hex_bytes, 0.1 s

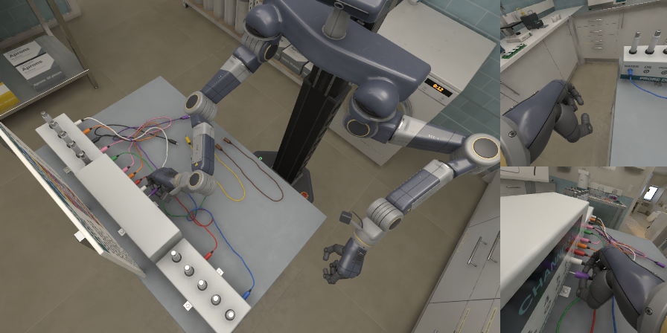R -242 937 386, -43 88 -19, -68 -18 71, 2, tips 17 34 106, 18 57 108, 7 45 62, -10 43 56, -22 42 51. L 303 853 138, -42 91 6, 13 0 99, 10, tips 17 -29 106, 18 -64 108, 7 -44 74, -10 -40 66, -21 -39 60. Base. Camera 982, 9 88 47, 100 -10 0

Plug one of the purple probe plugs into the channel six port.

8298018117F67ED813FFF800800800800800800800800800800800800800800800800800800800800800E62800800800800800800800800800800800800800800800800800800
